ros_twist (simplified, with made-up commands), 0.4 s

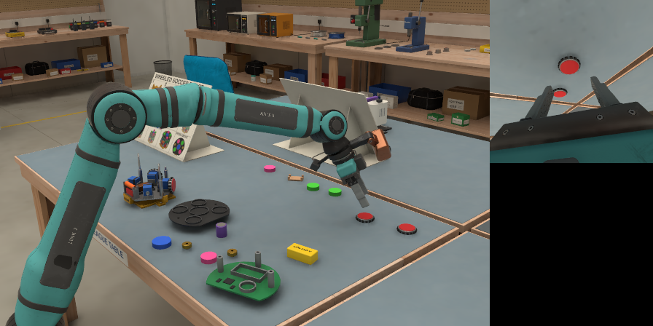R 911 -250 70, 33 -32 -89, 71 71 0, 72. Base. Camera -100 -1189 670, 52 78 -34, 82 -56 -4

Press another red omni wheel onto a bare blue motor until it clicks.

twist: {linear: {x: -0.001, y: 0.007, z: -0.001}, angular: {x: 0.00, y: 0.00, z: 0.00}}
gripper: {position: 0.072}
cmd_vel: {linear: {x: 0.000, y: 0.000}, angular: {z: 0.000}}
